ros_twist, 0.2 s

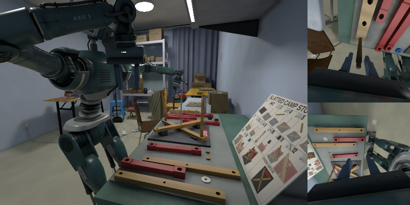R 377 -281 336, -6 18 -98, -97 -24 2, 43. L 366 578 174, -27 -1 -96, -1 -100 1, 35. Base. Camera 604 -720 375, -31 93 -19, 95 31 -3

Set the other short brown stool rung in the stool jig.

right_twist: {linear: {x: 0.000, y: 0.000, z: 0.000}, angular: {x: 0.00, y: 0.00, z: 0.00}}
right_gripper: {position: 0.043}
left_twist: {linear: {x: 0.002, y: 0.000, z: -0.054}, angular: {x: 0.00, y: 0.00, z: 0.00}}
left_gripper: {position: 0.035}
cmd_vel: {linear: {x: 0.000, y: 0.000}, angular: {z: 0.00}}
